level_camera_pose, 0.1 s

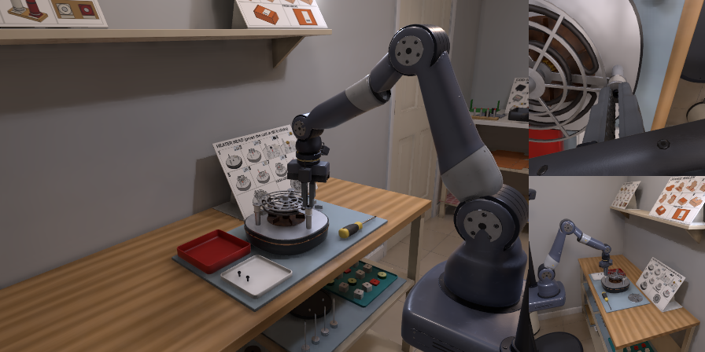R 106 419 1008, -1 100 1, 93 1 -38, 7. Base. Camera 571, -2 31 95, 100 5 0
R526605502499600501593501462007 B500500500

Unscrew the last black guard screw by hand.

R526605502499600500599501513000
